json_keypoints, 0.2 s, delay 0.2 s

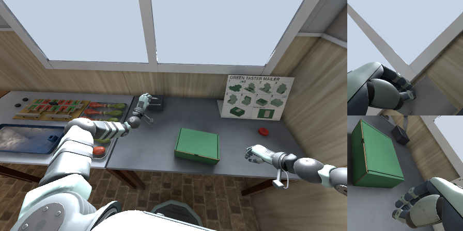R 411 -276 152, 10 8 -99, 77 63 13, 3, tips 12 32 105, 18 47 106, 3 47 105, -11 47 102. L 686 290 174, 90 -7 -44, -44 2 -90, 0, tips 13 -37 103, 17 -46 105, 4 -46 105, -10 -41 102. Base. Camera 132 18 696, 64 13 -76, 21 -98 0
{"right": {"points": [398.7, -285.2, 270.7, 401.9, -283.0, 150.2, 419.4, -268.8, 153.1], "thumb": [12.5, 31.5, 104.6], "index": [17.6, 47.0, 105.8], "middle": [3.1, 46.7, 105.0], "ring": [-10.7, 47.5, 101.9]}, "left": {"points": [578.5, 297.6, 225.9, 681.8, 289.9, 164.5, 690.5, 289.5, 182.5], "thumb": [13.1, -37.4, 103.5], "index": [17.5, -46.1, 104.9], "middle": [3.5, -45.6, 105.1], "ring": [-10.2, -41.3, 101.7]}, "base": [0.0, 0.0, 0.000]}

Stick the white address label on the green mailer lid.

{"right": {"points": [397.7, -285.4, 271.1, 401.0, -283.1, 150.6, 418.3, -269.0, 153.4], "thumb": [13.1, 31.8, 104.7], "index": [17.6, 46.9, 105.8], "middle": [3.2, 46.8, 105.4], "ring": [-10.7, 48.0, 101.9]}, "left": {"points": [577.4, 297.4, 226.6, 680.7, 289.8, 165.3, 689.4, 289.4, 183.3], "thumb": [13.3, -47.4, 99.5], "index": [17.1, -39.6, 102.8], "middle": [3.9, -42.0, 103.6], "ring": [-10.1, -42.1, 101.7]}, "base": [-27.5, -55.7, 0.134]}
